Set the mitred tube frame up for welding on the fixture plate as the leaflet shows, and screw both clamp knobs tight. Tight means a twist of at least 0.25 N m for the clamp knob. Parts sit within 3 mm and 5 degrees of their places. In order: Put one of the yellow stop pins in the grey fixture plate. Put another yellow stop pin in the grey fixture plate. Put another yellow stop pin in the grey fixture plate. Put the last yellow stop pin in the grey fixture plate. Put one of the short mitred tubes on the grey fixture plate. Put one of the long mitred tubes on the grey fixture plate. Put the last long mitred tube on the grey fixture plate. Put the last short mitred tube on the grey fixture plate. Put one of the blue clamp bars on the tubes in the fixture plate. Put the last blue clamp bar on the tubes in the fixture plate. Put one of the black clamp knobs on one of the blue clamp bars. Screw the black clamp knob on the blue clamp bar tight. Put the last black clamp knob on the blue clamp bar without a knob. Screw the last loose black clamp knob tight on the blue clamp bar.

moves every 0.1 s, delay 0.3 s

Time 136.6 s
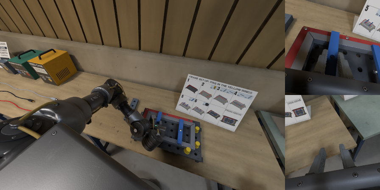C546 R649639238539561569587500451034e635553145 L525658342527556578595500468025e459597349

hold
hold
hold
L500500500499500500515
L500500500499500500509
hold
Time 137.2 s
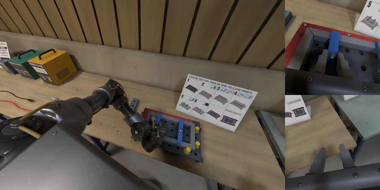C546 R649639238539561569587500451034e635553145 L525662342526556578595500468025e460598348

L500501500500500500500
hold
hold
hold
hold
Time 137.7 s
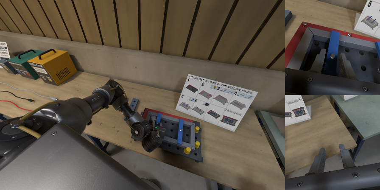C546 R649639238539561569587500451034e635553145 L525662342526557578595500468034e460598348

L499485500
L498470502
L494461512500501500500e478486510
L488465525500502500520e467481513
L481479539500503500500e455477513
L476495548499503500500e449478509
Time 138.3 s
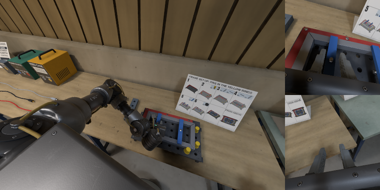C546 R649639238539561569587500451034e635553145 L524655342526557578595500468034e457597349

L473506553499504500500e449478505
L473508552500505500500e451481500
L471508551500505500500e452483498
L470508548499505500500e456484495
L467508548499504501500e459482494
